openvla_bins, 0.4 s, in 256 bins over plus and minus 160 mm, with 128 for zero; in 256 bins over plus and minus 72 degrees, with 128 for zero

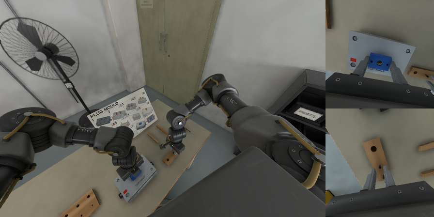R 72 273 697, 0 72 69, -65 -53 55, 22. L -145 330 560, 0 72 69, 68 -51 53, 57. Base. Camera 733, 0 -72 -69

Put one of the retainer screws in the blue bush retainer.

127 130 130 128 128 128 50 127 130 128 128 129 129 110 128 128 128
